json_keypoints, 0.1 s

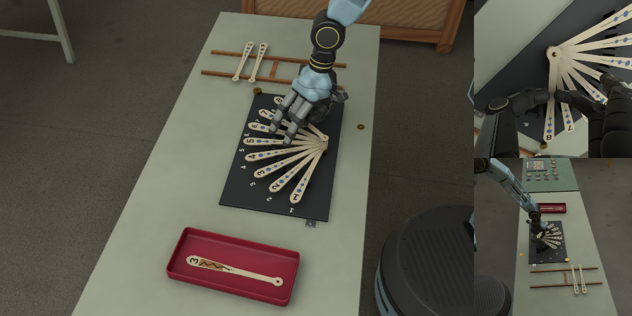R 609 -108 58, 14 9 -99, 85 49 16, 5, tips 0 -17 158, 30 95 176, 0 11 161, -30 95 176. Camera 855 937 1008, -3 -70 -71, -100 8 -4
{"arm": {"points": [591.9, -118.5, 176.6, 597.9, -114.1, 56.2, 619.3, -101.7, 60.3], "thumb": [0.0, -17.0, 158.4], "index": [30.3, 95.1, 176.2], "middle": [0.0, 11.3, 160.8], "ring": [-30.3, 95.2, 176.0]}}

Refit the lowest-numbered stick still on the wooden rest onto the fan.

{"arm": {"points": [591.4, -118.4, 170.9, 599.5, -112.8, 50.9, 616.6, -103.0, 54.2], "thumb": [0.0, -13.2, 156.3], "index": [30.3, 95.4, 176.0], "middle": [0.0, 2.1, 155.0], "ring": [-30.3, 95.9, 176.1]}}
